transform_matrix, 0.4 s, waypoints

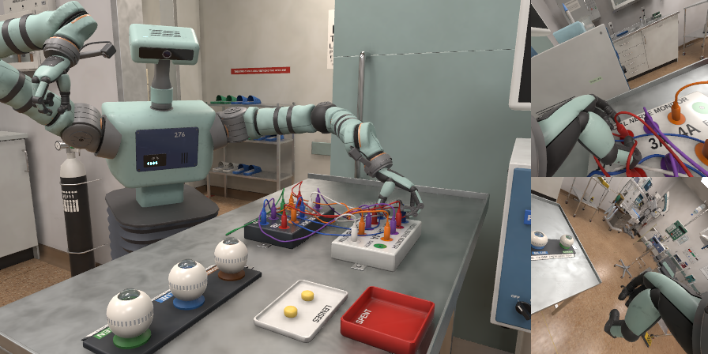R 480 -300 1142, 0 0 -100, 76 -65 0, 10, tips 14 23 90, 15 56 92, 5 36 62. L 741 335 915, 26 -28 -92, -75 -66 -1, 20, tips 19 -14 90, 15 -57 92, 5 -37 63. Base. Camera 1361 -317 1194, -86 46 -21, 47 88 0
right matrix: 0.645 0.764 -0.005 0.480 0.764 -0.645 -0.001 -0.300 -0.004 -0.003 -1.000 1.142; gripper: 0.010; thumb: 0.014 0.023 0.090; index: 0.015 0.056 0.092; middle: 0.005 0.036 0.062
left matrix: 0.609 -0.749 0.262 0.741 -0.696 -0.663 -0.277 0.335 0.380 -0.014 -0.925 0.915; gripper: 0.020; thumb: 0.019 -0.014 0.090; index: 0.015 -0.057 0.092; middle: 0.005 -0.037 0.063
base: 0.000 0.000 0.000

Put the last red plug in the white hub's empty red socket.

right matrix: 0.645 0.764 -0.005 0.480 0.764 -0.645 0.000 -0.300 -0.004 -0.004 -1.000 1.142; gripper: 0.011; thumb: 0.014 0.023 0.091; index: 0.014 0.056 0.091
left matrix: 0.657 -0.751 0.073 0.740 -0.746 -0.661 -0.087 0.336 0.114 0.003 -0.994 0.922; thumb: 0.019 -0.012 0.089; middle: 0.005 -0.037 0.062
